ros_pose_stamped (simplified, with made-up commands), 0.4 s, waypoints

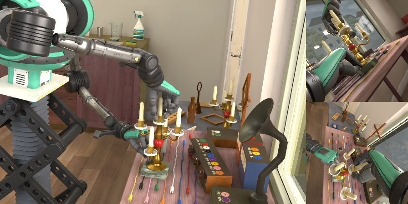R 480 -113 273, 0 -1 -100, 50 87 -1, 25, tips 15 27 124, 24 67 125, 6 67 126, -10 40 65, -22 40 58. L 451 -79 102, 63 -44 -64, -53 36 -77, 0, tips 14 -46 122, 23 -48 125, 5 -51 126, -10 -43 56, -22 -41 51. Base. Camera 657 -1238 703, -17 93 -32, 98 20 6
right_pose: {position: {x: 0.4803, y: -0.1127, z: 0.2728}, orientation: {x: 0.257, y: 0.966, z: -0.004, w: 0.001}}
right_gripper: {position: 0.0253}
right_thumb: {thumb_x: 0.0148, thumb_y: 0.0267, thumb_z: 0.1241}
right_index: {index_x: 0.0240, index_y: 0.0667, index_z: 0.1253}
right_middle: {middle_x: 0.0064, middle_y: 0.0674, middle_z: 0.1258}
right_ring: {ring_x: -0.0101, ring_y: 0.0403, ring_z: 0.0645}
right_little: {little_x: -0.0218, little_y: 0.0397, little_z: 0.0581}
left_pose: {position: {x: 0.4514, y: -0.0793, z: 0.1020}, orientation: {x: -0.423, y: 0.801, z: -0.376, w: 0.197}}
left_gripper: {position: 0.0000}
left_thumb: {thumb_x: 0.0135, thumb_y: -0.0463, thumb_z: 0.1221}
left_index: {index_x: 0.0233, index_y: -0.0476, index_z: 0.1247}
left_middle: {middle_x: 0.0050, middle_y: -0.0507, middle_z: 0.1256}
left_ring: {ring_x: -0.0102, ring_y: -0.0429, ring_z: 0.0560}
left_little: {little_x: -0.0220, little_y: -0.0415, little_z: 0.0508}
base: {forward: 0.0000, left: 0.0000, turn_left: 0.000}

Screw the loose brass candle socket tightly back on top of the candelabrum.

right_pose: {position: {x: 0.4808, y: -0.1125, z: 0.2718}, orientation: {x: -0.108, y: 0.994, z: -0.005, w: 0.001}}
right_thumb: {thumb_x: 0.0144, thumb_y: 0.0269, thumb_z: 0.1241}
right_index: {index_x: 0.0240, index_y: 0.0665, index_z: 0.1251}
right_middle: {middle_x: 0.0063, middle_y: 0.0675, middle_z: 0.1258}
right_ring: {ring_x: -0.0101, ring_y: 0.0403, ring_z: 0.0653}
right_little: {little_x: -0.0215, little_y: 0.0392, little_z: 0.0594}
left_pose: {position: {x: 0.4521, y: -0.0790, z: 0.1008}, orientation: {x: -0.423, y: 0.801, z: -0.375, w: 0.196}}
left_thumb: {thumb_x: 0.0167, thumb_y: -0.0547, thumb_z: 0.1187}
left_index: {index_x: 0.0217, index_y: -0.0437, index_z: 0.1226}
left_middle: {middle_x: 0.0051, middle_y: -0.0445, middle_z: 0.1220}
left_ring: {ring_x: -0.0103, ring_y: -0.0430, ring_z: 0.0558}
left_little: {little_x: -0.0217, little_y: -0.0415, little_z: 0.0508}
base: {forward: 0.0000, left: -0.0002, turn_left: 0.000}
